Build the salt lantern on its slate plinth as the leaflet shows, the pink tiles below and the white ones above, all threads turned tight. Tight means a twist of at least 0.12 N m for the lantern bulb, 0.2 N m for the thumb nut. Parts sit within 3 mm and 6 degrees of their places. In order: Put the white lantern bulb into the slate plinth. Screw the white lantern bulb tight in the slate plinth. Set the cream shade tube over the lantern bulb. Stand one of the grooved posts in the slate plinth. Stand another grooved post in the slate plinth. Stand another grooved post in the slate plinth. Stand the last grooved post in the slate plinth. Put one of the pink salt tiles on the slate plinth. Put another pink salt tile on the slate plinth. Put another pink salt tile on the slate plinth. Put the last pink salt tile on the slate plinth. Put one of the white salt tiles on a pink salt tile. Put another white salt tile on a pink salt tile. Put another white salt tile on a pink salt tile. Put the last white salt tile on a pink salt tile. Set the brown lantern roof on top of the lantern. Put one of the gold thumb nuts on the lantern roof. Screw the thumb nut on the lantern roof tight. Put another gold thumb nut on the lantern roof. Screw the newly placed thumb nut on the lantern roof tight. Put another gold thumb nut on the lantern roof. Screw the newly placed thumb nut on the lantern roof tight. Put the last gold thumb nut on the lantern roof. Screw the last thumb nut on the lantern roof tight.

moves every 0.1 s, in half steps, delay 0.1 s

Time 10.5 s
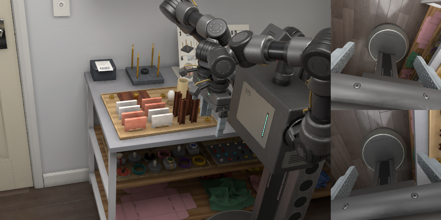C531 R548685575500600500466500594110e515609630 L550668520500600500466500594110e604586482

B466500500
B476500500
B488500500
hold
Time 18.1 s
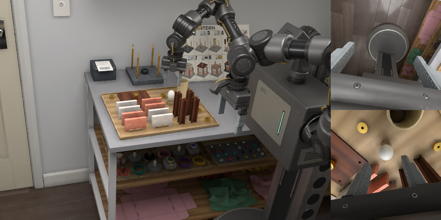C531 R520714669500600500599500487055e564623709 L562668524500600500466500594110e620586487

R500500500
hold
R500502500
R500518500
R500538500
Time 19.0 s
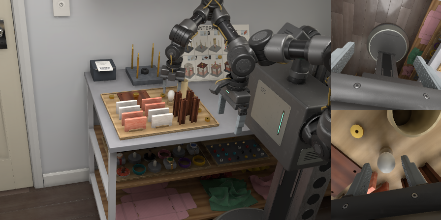C531 R520727669501600500599499487055e558629710 L562668524500600500466500594110e620586487

R501518498
hold
hold
R500498500500500500472
hold
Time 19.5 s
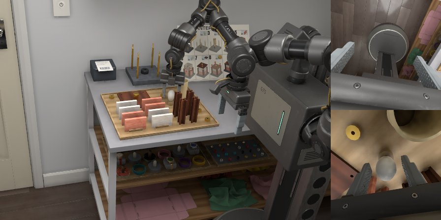C531 R520731669500600500599500487055e556633710 L562668524500600500466500594110e620586487

R500500500
hold
hold
hold
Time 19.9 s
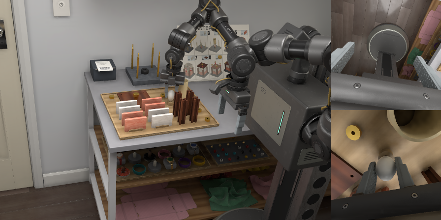C531 R520730669501600500599499487032e556632710 L562668524500600500466500594110e620586487

R500500500500500500494
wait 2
R500478500
R499456502
R496442512
R486440527
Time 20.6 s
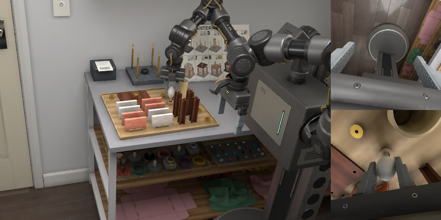C531 R520724670501600500599499487032e558630710 L562668524500600500466500594110e620586487

R470456555500502500500
R456474580
R448486596500504500500
R444488606
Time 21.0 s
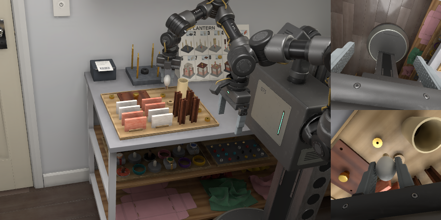C531 R513716683501600499599499486032e564627712 L562668524500600500466500594110e620586487

R443488610502502501500
R443488610503502502500
R443488610504504501500
R442488612
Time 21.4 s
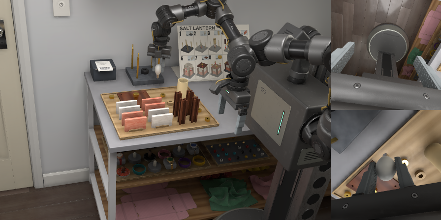C531 R501713706500600499599500484032e562627711 L562668524500600500466500594110e620586487

R440490610502502501500
R441490606502502501500
R451492593502502501500
R460496575e439522461
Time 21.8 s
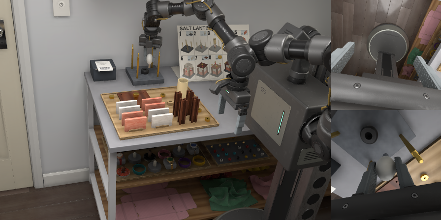C531 R490711729501600499598499481032e549628704 L562668524500600500466500594110e620586487

R475510546e463518476
R487520523e483516492
R497518510502502501500e496510502
R500508503
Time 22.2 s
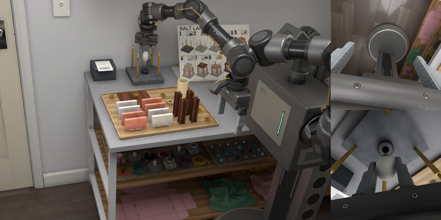C531 R485713738500600500598500481032e540633698 L562668524500600500466500594110e620586487

hold
hold
R500510500
R502522501501500498500
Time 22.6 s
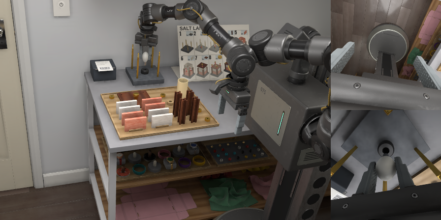C531 R485714738500600500598500481032e540633699 L562668524500600500466500594110e620586487

R500526503
R499522502
R500518500
R501516498
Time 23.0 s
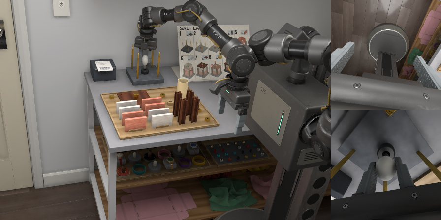C531 R485719738501600500598500481032e540636700 L562668524500600500466500594110e620586487

R501514498
R500512500
R500510500
R500508500499508502500
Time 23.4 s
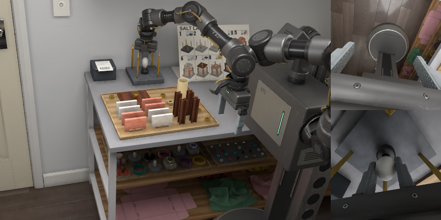C531 R485722738501600501598500481032e540637700 L562668524500600500466500594110e620586487

R500504500499548502500
R498502499500590500500
R498504499500612500500
R498504499500618500500
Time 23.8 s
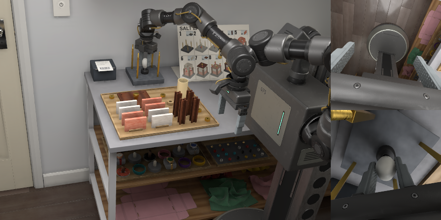C531 R485723738500600500580500440032e539639701 L562668524500600500466500594110e620586487

R500504500500618500500
R500504500499616502500e499526512
R500504500500616500500
R498504499500618500500e498512503
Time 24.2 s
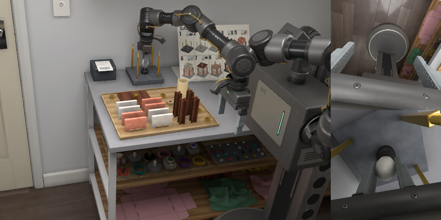C531 R485723738500600500507500400032e539644703 L562668524500600500466500594110e620586487

R498504499500618500500e503500502
R498504499500618500500
R500504500500618500500e503500502
R500504500500618500500
